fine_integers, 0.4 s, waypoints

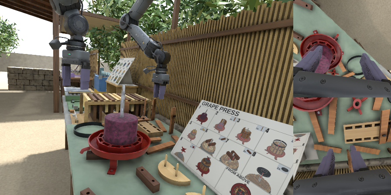R 24 -194 247, 0 0 -100, 40 -91 0, 40. L 400 39 310, 0 0 -100, 77 -63 0, 94. Base. Camera 228 695 396, -15 -97 -18, -99 14 9
2406,-19423,24684,-30702,-6489,56,3981,39999,3948,31004,-28373,-13473,-39,9400,0,0,0

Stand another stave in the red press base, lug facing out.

-8887,-25907,22531,-29321,-11093,14,3981,40004,3970,31002,-28369,-13474,-46,9400,2,4,-1
